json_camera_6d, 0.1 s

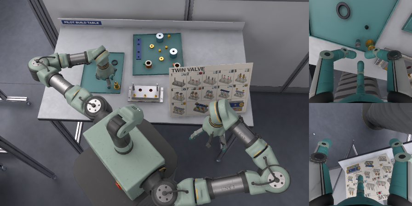R 239 137 1211, 2 45 89, -64 -68 36, 142, tips 0 -82 147, 71 41 147, -71 41 147. L -257 -126 1576, 2 45 89, 69 -66 31, 22, tips 0 19 133, 17 -10 133, -17 -9 133. Base. Camera 1436, -2 -45 -89
{"right": {"position": [0.239, 0.137, 1.211], "rotation": [-0.768, 0.576, -0.279, -0.640, -0.679, 0.360], "gripper": 0.142, "thumb": [0.000, -0.082, 0.147], "index": [0.071, 0.041, 0.147], "middle": [-0.071, 0.041, 0.147]}, "left": {"position": [-0.257, -0.126, 1.576], "rotation": [-0.728, -0.605, 0.323, 0.685, -0.657, 0.315], "gripper": 0.022, "thumb": [0.000, 0.019, 0.133], "index": [0.017, -0.010, 0.133], "middle": [-0.017, -0.009, 0.133]}, "base": [0.000, 0.000, 0.000]}

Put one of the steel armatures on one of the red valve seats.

{"right": {"position": [0.240, 0.137, 1.211], "rotation": [-0.768, 0.576, -0.280, -0.640, -0.679, 0.360], "gripper": 0.142, "thumb": [0.000, -0.082, 0.147], "index": [0.071, 0.041, 0.147], "middle": [-0.071, 0.041, 0.147]}, "left": {"position": [-0.269, -0.114, 1.605], "rotation": [-0.732, -0.600, 0.322, 0.681, -0.661, 0.317], "gripper": 0.023, "thumb": [0.000, 0.018, 0.133], "index": [0.017, -0.010, 0.133], "middle": [-0.016, -0.009, 0.133]}, "base": [0.000, 0.000, 0.000]}
